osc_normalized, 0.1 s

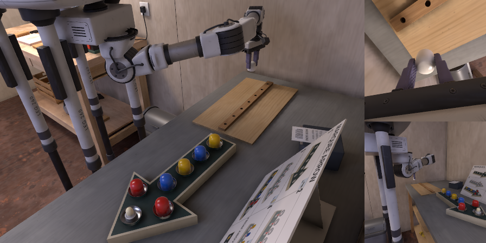R 559 508 107, 1 1 -100, -45 -89 -1, 35. Base. Camera 831 -654 597, -42 72 -56, 89 46 -7

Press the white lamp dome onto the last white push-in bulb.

[-0.002, -0.144, 0.020, 0.000, 0.000, 0.000, 1.00, 0.000, 0.000, 0.000]
